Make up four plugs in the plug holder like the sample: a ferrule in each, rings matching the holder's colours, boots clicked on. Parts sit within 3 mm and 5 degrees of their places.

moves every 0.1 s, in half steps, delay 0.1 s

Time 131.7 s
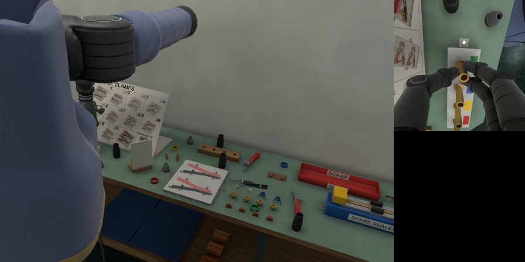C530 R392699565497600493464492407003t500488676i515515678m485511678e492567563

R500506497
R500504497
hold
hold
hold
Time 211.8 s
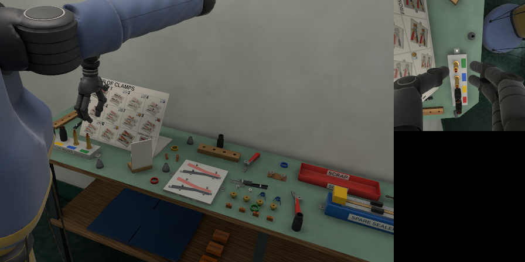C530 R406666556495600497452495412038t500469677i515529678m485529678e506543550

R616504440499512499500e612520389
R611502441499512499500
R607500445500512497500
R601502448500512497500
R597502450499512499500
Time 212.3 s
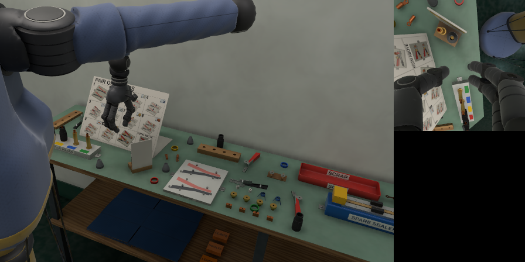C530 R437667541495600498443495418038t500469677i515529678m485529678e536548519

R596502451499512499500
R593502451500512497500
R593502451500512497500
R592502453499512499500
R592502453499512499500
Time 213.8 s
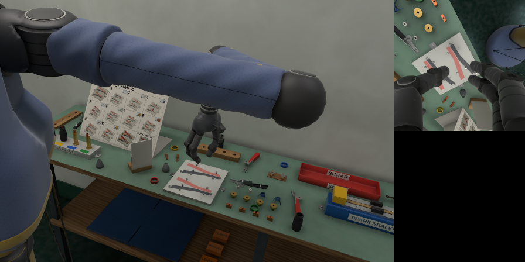C530 R522671500495600499417495444038t500469677i515529678m485529678e557569403

R617502444500514497500e473502422
R618502443500514497500e474500432
R618504443500514497500e477496444
R618504445500512497500e481494456
R617502447500512497500e486496469
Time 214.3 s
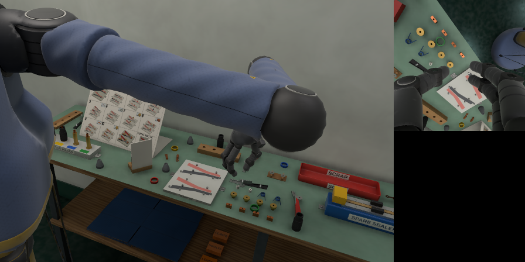C530 R554672485495600499411495456038t500469677i515529678m485529678e549569381

R617504447500512497500e489502477
R617506447500510497500e491500483
R616514448500508497500e497498494
R613520448500508497500e506490508
R600528455499508496500e514460523
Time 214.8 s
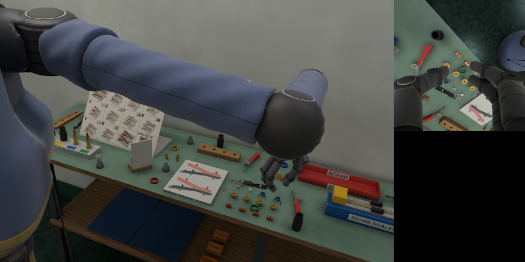C530 R586675469494600500407495464038t500469677i515529678m485529678e545568374

R585536463499506496500e520432537
R562546474
R542552486500502497500e523464545
R521548496
R506538500
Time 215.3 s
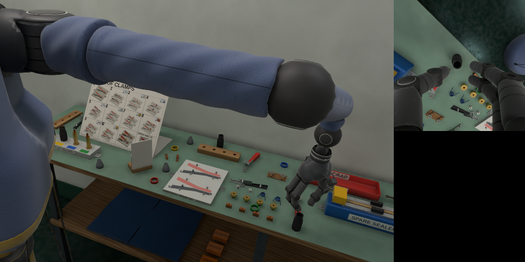C530 R605687461495600499405495468038t500469677i515529678m485529678e549556380

R497520503
R496506504
hold
hold
hold
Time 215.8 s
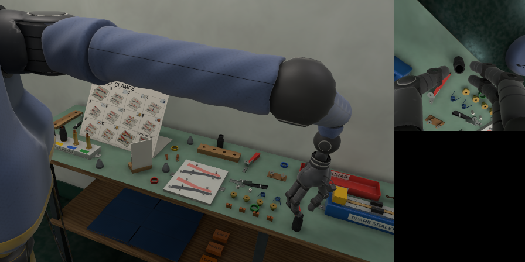C530 R605692461496600499405496468038t500469677i515529678m485529678e550556382

hold
R497498503
R497498506
R497498506
hold
hold
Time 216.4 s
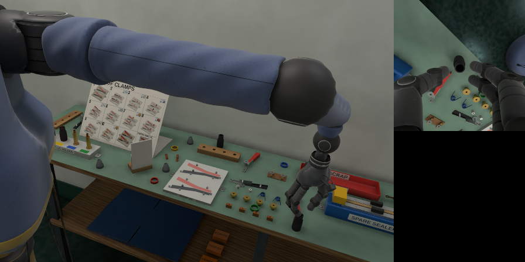C530 R605692461496600499405496468038t500469677i515529678m485529678e550556383

R496512504
R496528504
R496540504
R497544503e507528524
R497544503e507532521
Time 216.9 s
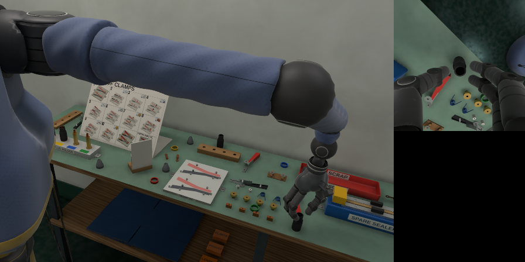C530 R605699462495600499405495468038t500469677i515529678m485529678e551558385

R497542503
R496534499
R499518501500500497500
R497510500
hold
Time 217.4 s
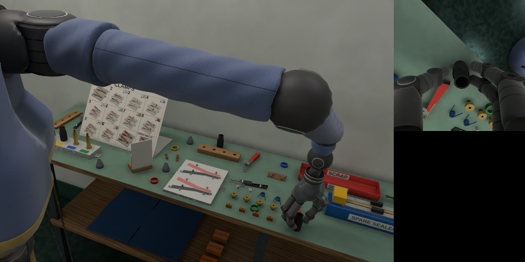C530 R605708462496600499405496468038t500469677i515529678m485529678e552563388

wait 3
Rt500505500i500495500m500495500
hold
Rt500505500i500495500m500495500
Rt500505500i500495500m500495500
Rt500505500i500495500m500495500
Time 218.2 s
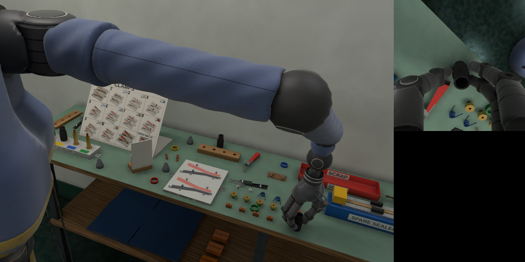C530 R605709462496600499405496468029t500474677i515525678m485525678e552563388

Rt500505500i500495500m500495500
Rt500501500i500499500m500495500
Rt500506498i500496499m500496499
Rt500511496i500492497m500493497
Rt500514494i500490496m500492496
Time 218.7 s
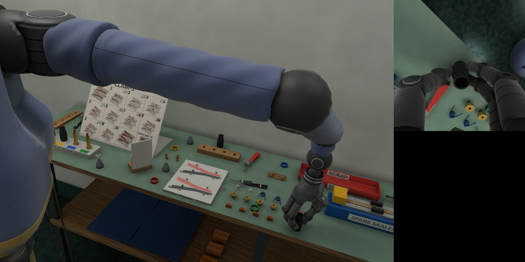C530 R605708462496600499405496468022t500477677i515522679m485521679e552563388

R496492501t500510496i500492497m500493497
R496480501t500511496i500492497m500492497
R497470500m500491498
R497468500i500491497m500491497
R497474503e503504506
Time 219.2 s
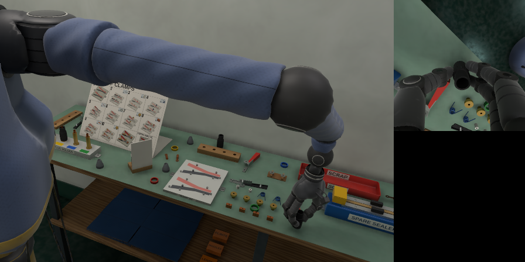C530 R605705462497600499405497468020t500478676i515521678m485521678e552561387

Rt500511496m500490497e503510508
R499496501t500512496i500490497
hold
hold
Rt500513496
Ri500490497m500490497
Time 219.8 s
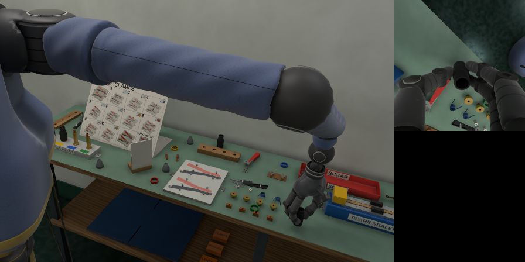C530 R605702462496600499405496468020t500478676i515520678m485521678e552561386

R496496499t500513495m500489496
Ri500489496
Rt500514495
hold
Rm500488496
R497494503i500488496
R490478507
